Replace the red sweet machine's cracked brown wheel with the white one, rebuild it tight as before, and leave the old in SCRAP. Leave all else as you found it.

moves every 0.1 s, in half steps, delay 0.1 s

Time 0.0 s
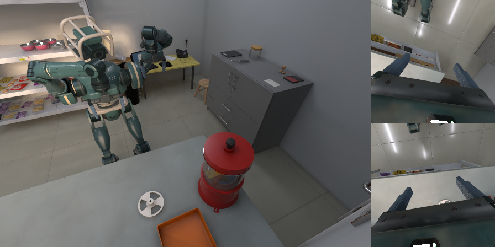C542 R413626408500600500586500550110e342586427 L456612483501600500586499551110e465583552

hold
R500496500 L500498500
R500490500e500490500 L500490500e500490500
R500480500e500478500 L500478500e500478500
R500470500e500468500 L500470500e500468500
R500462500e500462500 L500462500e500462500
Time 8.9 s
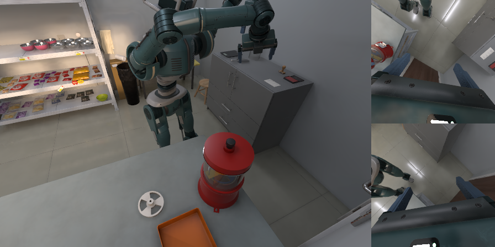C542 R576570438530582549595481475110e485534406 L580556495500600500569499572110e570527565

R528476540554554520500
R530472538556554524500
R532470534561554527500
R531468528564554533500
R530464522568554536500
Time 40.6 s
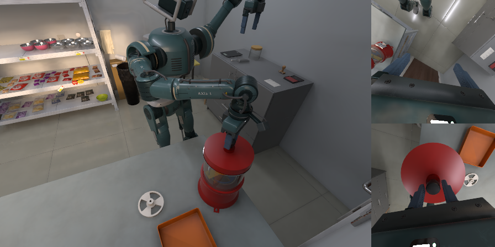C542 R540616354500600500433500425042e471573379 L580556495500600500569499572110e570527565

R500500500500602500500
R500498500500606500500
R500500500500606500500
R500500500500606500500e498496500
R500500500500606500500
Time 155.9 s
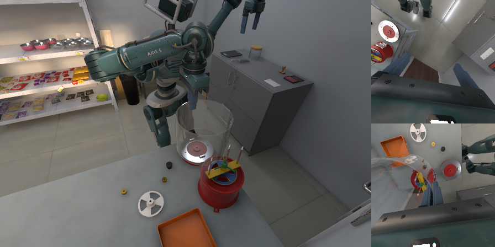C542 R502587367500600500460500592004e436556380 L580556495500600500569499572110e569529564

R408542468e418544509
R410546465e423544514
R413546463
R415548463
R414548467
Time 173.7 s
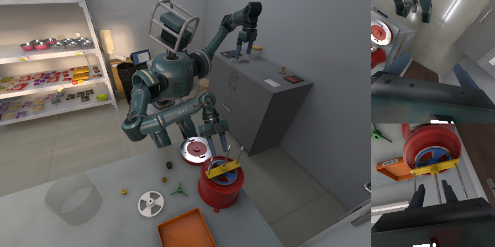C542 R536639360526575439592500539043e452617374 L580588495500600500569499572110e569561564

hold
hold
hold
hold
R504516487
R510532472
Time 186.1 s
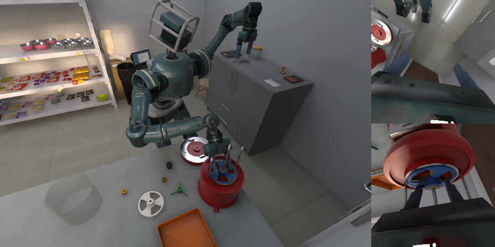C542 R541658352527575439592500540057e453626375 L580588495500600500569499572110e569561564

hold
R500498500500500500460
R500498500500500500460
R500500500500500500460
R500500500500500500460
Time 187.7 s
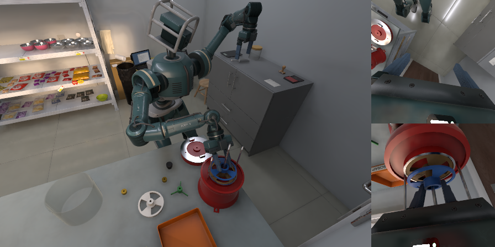C542 R541650352527575439592500540039e453624375 L580588495500600500569499572110e569561564

R500390498e518448499
R500390498e521442503
R500390500
R500392500
R494406501
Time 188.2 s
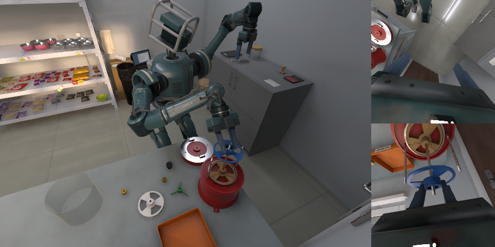C542 R541620352527575439592500540039e458611375 L580588495500600500569499572110e569561564

R482428503
R457458507500492502500
R429482511503482504500
R409506514505478503500e403514491
R401524517504478501500e382526496
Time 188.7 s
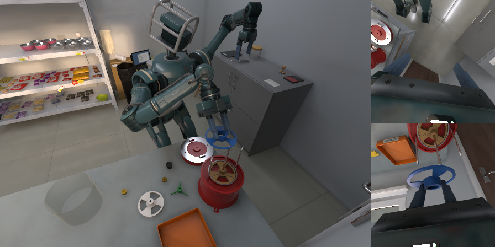C542 R529607354531576443588501548039e453605375 L580588495500600500569499572110e569561564

R408544518504478501500e384532506
R413564515503478504500
R421576514502478502500
R424582516504478501500
R427582515504476501500
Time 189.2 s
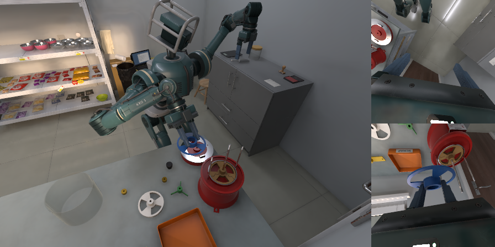C542 R505622359541577452576500565039e420614378 L580588495500600500569500572110e569561564

R431584515502474500500
R433584514502474500500
R433584514502476500500
R431584513500476500500
R431584513500476498500e438478584
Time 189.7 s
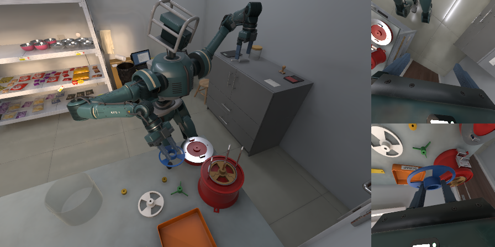C542 R486645363551578464558499582039e388613398 L580588495500600500569500572110e569561564

R433584514500478498500
R433582514500478498500
R431584515500476498500
R433584512497476496500
R433584512497476496500
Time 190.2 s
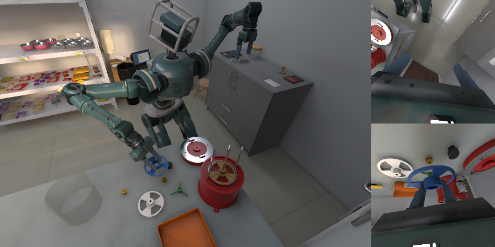C542 R467669367560577476539498592039e375606418 L580588496500600500569499572110e569561564

R433582512498476498500e486526528
R443568511498480498500
R457552509498484498500
R477530506
hold
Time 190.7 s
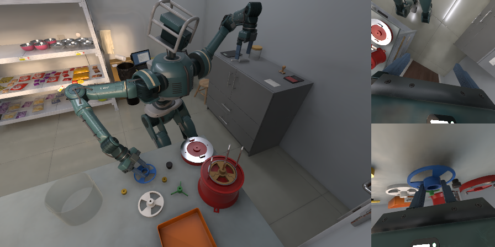C542 R452687369565575486522499597039e372612426 L580588495500600500569499572110e569561564

hold
hold
R500514500
R500526500498500500500
R500524500
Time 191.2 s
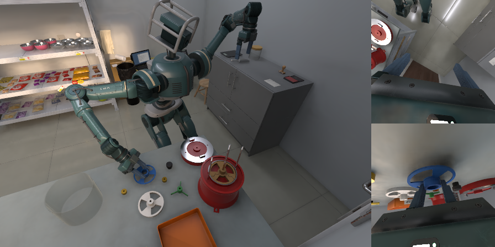C542 R452690369565575486522499598039e372613425 L580588496500600500569499572110e569561564

R500514500500500500515
R500506500
hold
hold
hold
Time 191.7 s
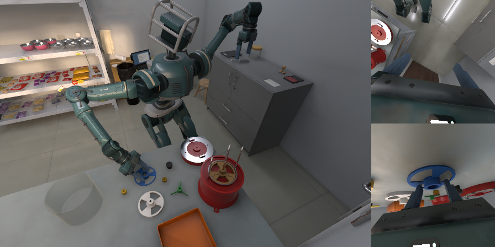C542 R452692369565575486522500598054e372614424 L580588495500600500569499572110e569561564

hold
R483482505
R469462507500500500489
R481450507500502500500
R507450503500506500500
R540454496503516504500
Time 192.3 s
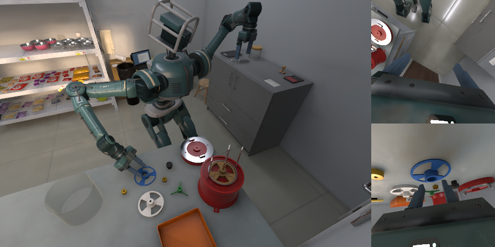C542 R449684371565575485523500597043e370612431 L580588496500600500569499572110e569561564

R568456492503526506500
R582458491503528504500e526458443
R586460493502526502500e527484439
R586462493502524502500e528510435
R590460490502526502500
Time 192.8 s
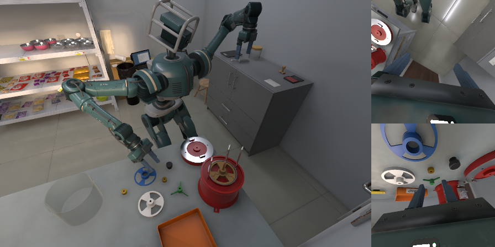C542 R468672369557578473544500590043e375602420 L580588495500600500569499572110e569561564

R591458488500530500500
R593456486498532500500
R593456488500532500500
R593458488500532498500
R593460488498530498500
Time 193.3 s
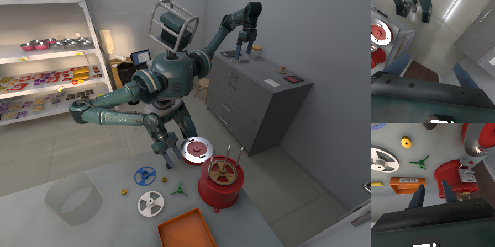C542 R493660366546578458567500575043e390614396 L580588495500600500569499572110e569561564

R595464489498528500500e625536420
R596468491498528500500e636522434
R598470491496526499500e640520452
R598476491495526497500e639516468
R596482491495530497500e637508481
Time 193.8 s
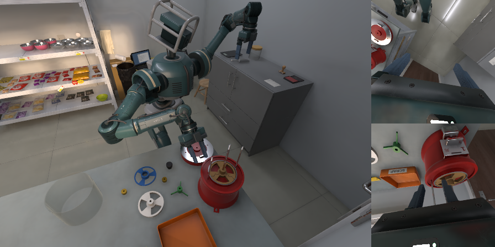C542 R520651363535576446584501554043e426624377 L580588495501600500569499572110e569560564

R584486493495526497500
R564494496497514496500
R536500498498504498500
R514500498
R504500499500500500500
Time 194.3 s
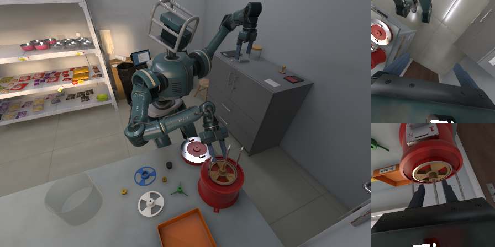C542 R537649361527574438592500540043e452625375 L580588495500600500569499572110e569560564

R500500500
hold
R503510491
R509526478
R512538470
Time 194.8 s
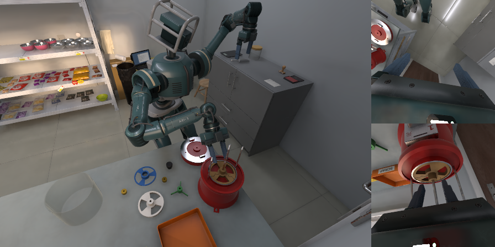C542 R538650360527574439592500540043e453625375 L580588496500600500569499572110e569560564

R513540468
R512532472
R509522480
R505512491
hold
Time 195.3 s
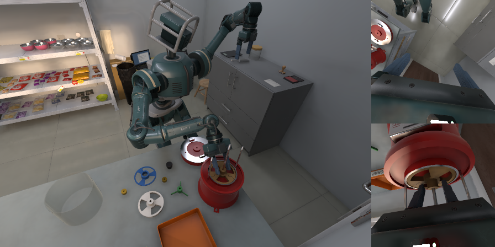C542 R541659352527574439592500540043e453629375 L580588495500600500569499572110e569560564

R500500500
R500500500500500500460
R500500498500500500460
R500500500500500500460
R500500500500500500466
hold
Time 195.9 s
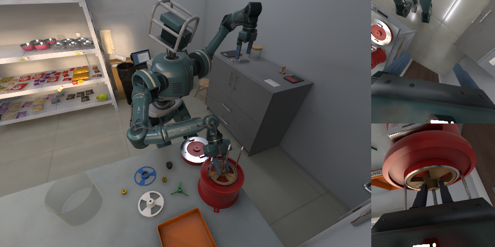C542 R541659352527574439592500540026e453629376 L580588495500600500569499572110e569561564

hold
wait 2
R500474500
R500446500
R500418500e512460496
R500402500e512452496
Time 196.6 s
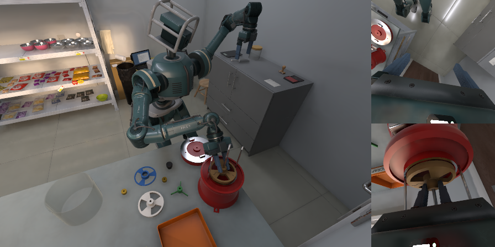C542 R541653352527574439592500540025e454627375 L580588495500600500569499572110e569560564

R500394500e514448498
R500394500
R500392500
R500392500
R500394500
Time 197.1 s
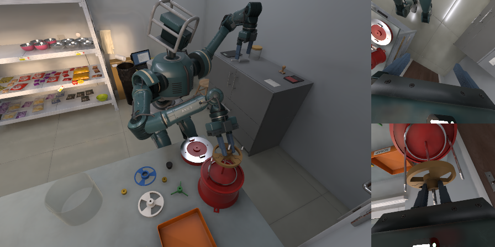C542 R541625352527574439592500540025e458614375 L580588495500600500569499572110e569561564

R497398496
R487418482
R476444465
R461480443e467488495
R452514428
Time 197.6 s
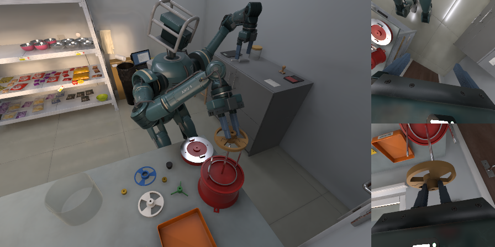C542 R538601348527575439592500540025e462602377 L580588496500600500569499572110e569561564

R450544425
R455564430
R460576439
R463582445
R464586449
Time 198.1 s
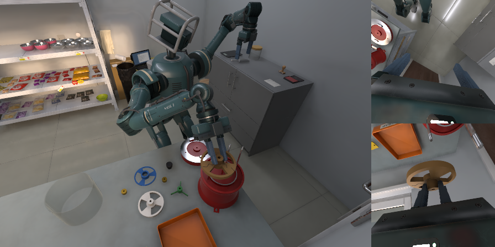C542 R526614330527574439592500540025e447610374 L580588495500600500569499572110e569561564

R466588451e452532501
R468588452
R468588452
R466588453
R466588453
